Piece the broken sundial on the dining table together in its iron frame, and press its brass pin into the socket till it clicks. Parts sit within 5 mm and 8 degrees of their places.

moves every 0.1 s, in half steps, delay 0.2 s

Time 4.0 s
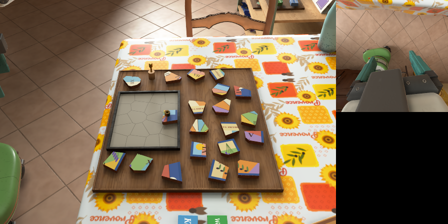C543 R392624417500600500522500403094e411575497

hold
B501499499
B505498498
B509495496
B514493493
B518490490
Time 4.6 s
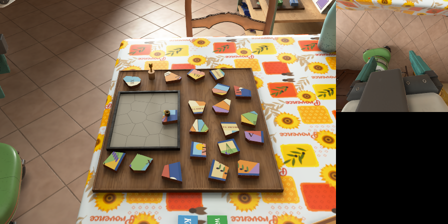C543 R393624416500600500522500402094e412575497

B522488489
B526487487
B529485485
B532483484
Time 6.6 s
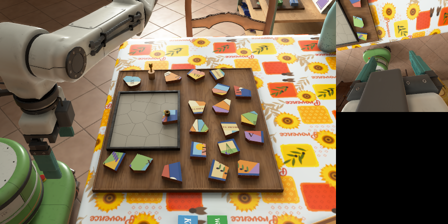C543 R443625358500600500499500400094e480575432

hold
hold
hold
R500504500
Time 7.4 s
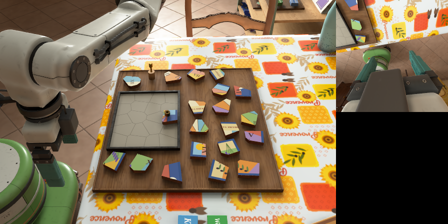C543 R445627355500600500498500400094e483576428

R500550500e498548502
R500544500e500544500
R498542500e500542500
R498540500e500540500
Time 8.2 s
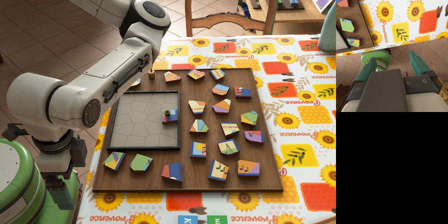C543 R445646355500600500498500400094e483595428

R500532500e502536498
R500520502e505528497
hold
hold
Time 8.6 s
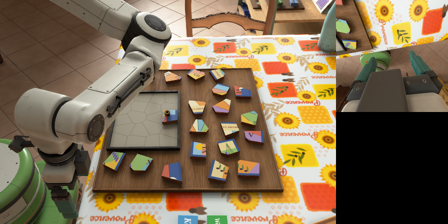C543 R445653355500600500498500400094e483603428

hold
hold
hold
R504498517500506500500
R510494539500514500500
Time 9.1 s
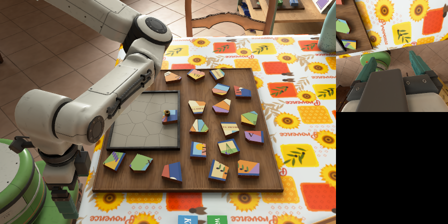C543 R445654355500600500498500400094e483604428

R518490561500524500500
R523488576500530500500
R534486589500536500500e523472595
R547484594502542500500e522460607
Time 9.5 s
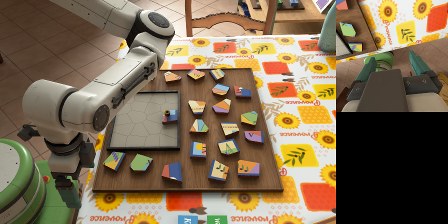C543 R447653363500600500488500401094e485604436

R562482591502546500500e517454612
R571484587502546500500e510452615
R573486589500544500500e499450612
R570486593500542500500
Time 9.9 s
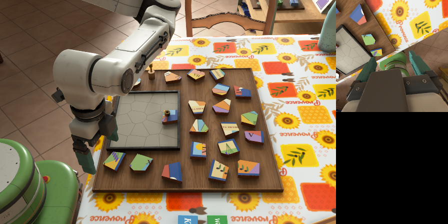C543 R457649382500600500459500409094e490596458

R563486597500538500500
R556488602502536500500
R547490606502536500500e458452612
R540490609500536500500e446454609
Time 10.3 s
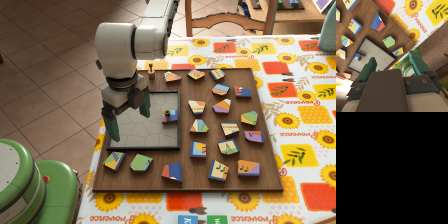C543 R472646401500600499433499426094e487587483

R531490613500534500500e437452605
R522490615500534500500
R514490616500536500500
R504492615502536500500e403480592
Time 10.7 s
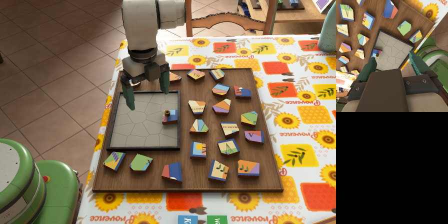C543 R481644425500600500416500445094e476577507

R494492615502536500500e390496583
R486492612500538500500e378514572
R481492600500536500500e386510557
R478496583500532500500e401504542
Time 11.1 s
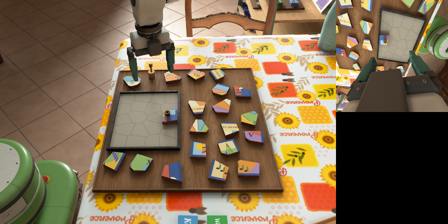C543 R483642450500600500405500469094e456572527

R481498559502524498500e431496526
R486498538502516500500
R492500519500508500500
R497504505
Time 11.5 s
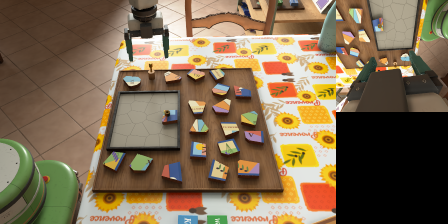C543 R479641468500600500400500491094e434573537

R500504500
R500502500
hold
hold
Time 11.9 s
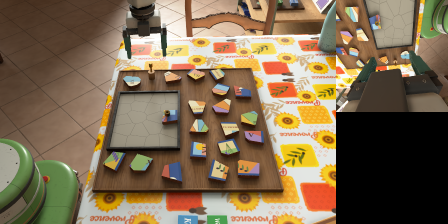C543 R478642470500600499400500495094e431573538

hold
hold
R500500498
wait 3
R492510510502494500471
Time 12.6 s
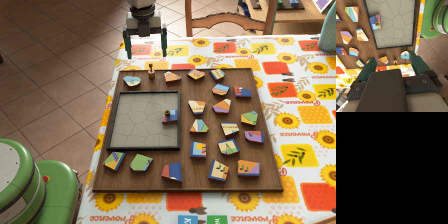C543 R478642470500600500400500495094e432573538

R482522525502488500500
R471536539500480500500
R465548548500474500500
R459562557500470500500
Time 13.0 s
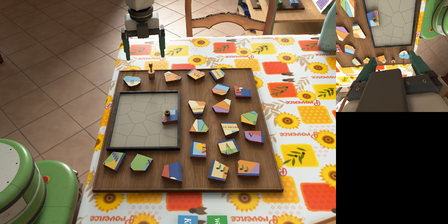C543 R476645474500600500401500489094e428574539

R456572562500466500500
R456580560500466500500
R462584555500470500500
R470580545500478500500
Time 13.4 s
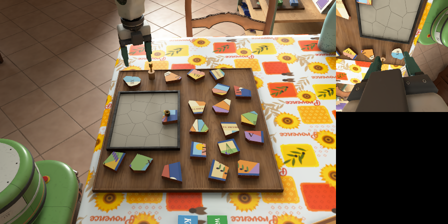C543 R467659486500600500406500466065e410580540

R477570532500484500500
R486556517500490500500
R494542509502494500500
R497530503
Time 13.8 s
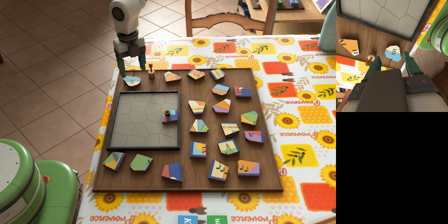C543 R461676495500600500412500452065e397587538

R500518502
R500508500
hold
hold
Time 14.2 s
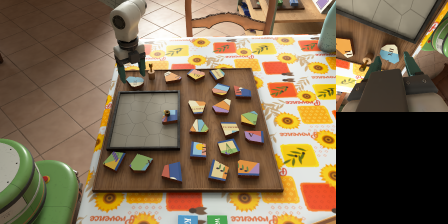C543 R461682495500600500413500450065e396591536

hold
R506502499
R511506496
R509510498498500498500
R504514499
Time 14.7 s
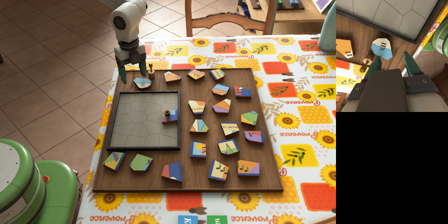C543 R461682495500600501413500451065e397591536

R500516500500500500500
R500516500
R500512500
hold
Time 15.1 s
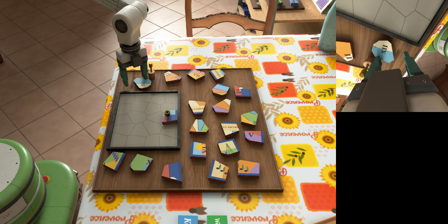C543 R462685495500600500413500451065e398593535

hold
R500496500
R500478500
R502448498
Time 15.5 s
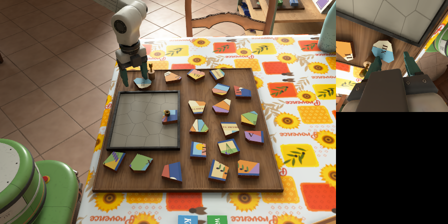C543 R462685495501600500413502451065e397593535

R507424495
R525424487500502502500
R541444480500504502500
R539500482
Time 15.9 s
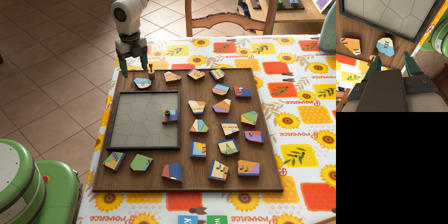C543 R464673494500600500413500451065e398588537

R525552489500502500500
R511564494
R505550497
R500532500
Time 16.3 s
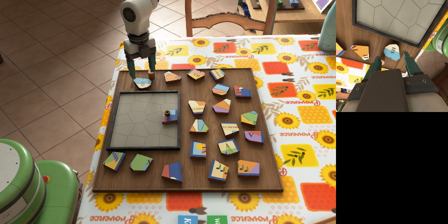C543 R471676491499600500412499452065e407590537

R500520500
R500510500
hold
hold
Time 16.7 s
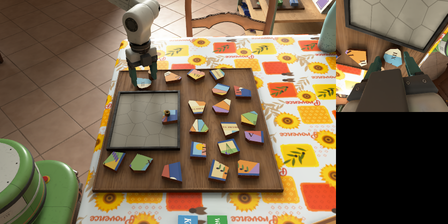C543 R471682491500600500412500453065e408594535

hold
R500498500500500500493
hold
hold
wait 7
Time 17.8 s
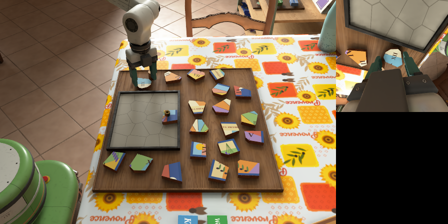C543 R471682491500600500412500453058e408594535

R500506500
R500516500
R498520500
R500518500
R500512500
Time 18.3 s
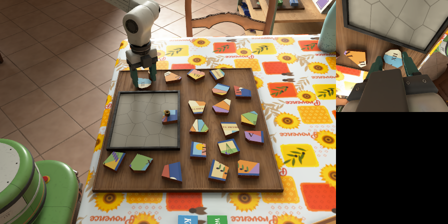C543 R471684491500600500412500453058e408595535

hold
hold
R500500500
hold
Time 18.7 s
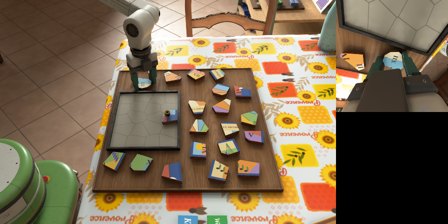C543 R471686491500600500412500453058e408596534

R500500500500500500460
R500498500500500500460
R500498500500500500460
hold
R500500500500500500490
R500500500500500500490
R500490500500500500490
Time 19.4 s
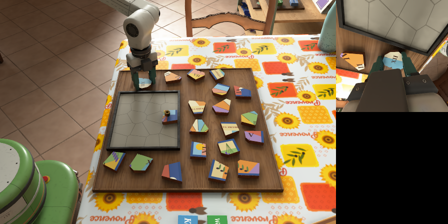C543 R471686491500600500412500453052e408596534

R500472500
R499460485
R498458461
R497466430500502500500
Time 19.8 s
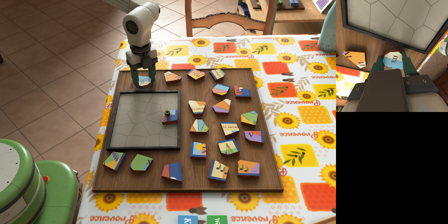C543 R471683491500600500412500453052e408595535

R495478407500504500500
R496490395
R495496389500502500500
R496500395500504500500
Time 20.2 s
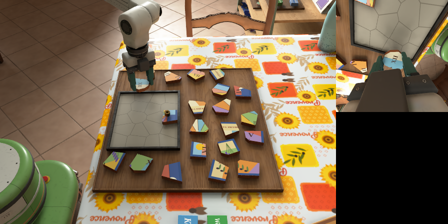C543 R470677475500600500411500454052e413596534

R495504409
R497508430
R496510450
R498512469500502500500
